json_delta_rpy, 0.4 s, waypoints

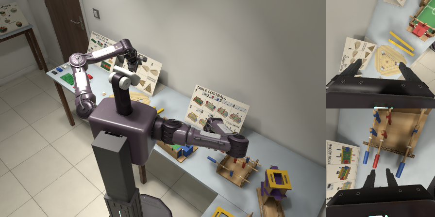R 385 -421 142, 30 -22 -93, -95 -2 -30, 30. L 628 198 431, 42 -2 -91, -90 -5 -42, 110. Base. Camera -709 -481 1446, 69 26 -68, 33 -94 -2

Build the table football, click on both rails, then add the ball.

{"right": {"position": {"x": -16.7, "y": -135.4, "z": -8.9}, "rotation": {"roll": -3.8, "pitch": 1.1, "yaw": -21.7}}, "left": {"position": {"x": 0.1, "y": 0.0, "z": 0.0}}, "base": {"forward": -0.1, "left": -0.1, "turn_left": 0.0}}
